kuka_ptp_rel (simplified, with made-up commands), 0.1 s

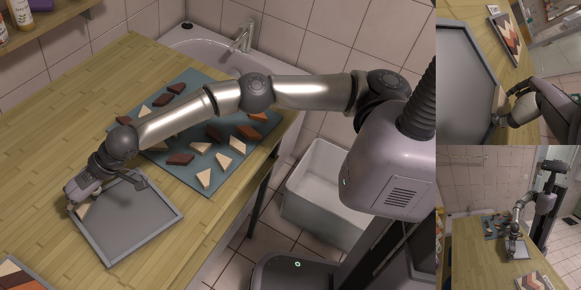R joints 91 -6 66 35 -76 -36 -15, 679 117 830, 24 -14 -96, 61 79 4, 29, tips 12 9 105, 13 64 105, 5 37 53, -9 36 48. Torso joints 686. Base. Camera 350 564 1618, 6 -66 -75, -98 -18 8

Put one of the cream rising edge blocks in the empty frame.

PTP_REL {A1 0.45, A2 0.26, A3 -0.07, A4 0.57, A5 0.01, A6 -0.13, A7 0.32}
GRIP(34.6)
SET_thumb({thumb_x 0.0, thumb_y -1.1, thumb_z 0.1})
SET_index({index_x -0.1, index_y 2.5, index_z 0.0})
SET_ring({ring_x 0.0, ring_y -0.5, ring_z 1.0})
